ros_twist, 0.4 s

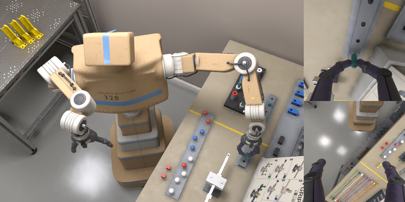R 388 -131 1257, 0 0 -100, 0 100 0, 126, tips 0 -74 146, 0 74 147. L 404 540 932, 25 -9 -96, 35 94 1, 9, tips 0 12 145, 0 -13 145. Base. Camera 851 145 2365, -50 -1 -87, 12 99 -8

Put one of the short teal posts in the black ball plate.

right_twist: {linear: {x: -0.003, y: 0.001, z: 0.001}, angular: {x: 0.00, y: 0.00, z: 0.00}}
right_gripper: {position: 0.126}
right_thumb: {thumb_x: 0.000, thumb_y: 0.000, thumb_z: 0.000}
right_index: {index_x: 0.000, index_y: 0.000, index_z: 0.000}
left_twist: {linear: {x: -0.172, y: 0.044, z: 0.064}, angular: {x: 0.02, y: 0.01, z: -0.21}}
left_gripper: {position: 0.000}
left_thumb: {thumb_x: 0.000, thumb_y: 0.000, thumb_z: 0.000}
left_index: {index_x: 0.000, index_y: 0.000, index_z: 0.000}
cmd_vel: {linear: {x: 0.000, y: 0.000}, angular: {z: 0.000}}
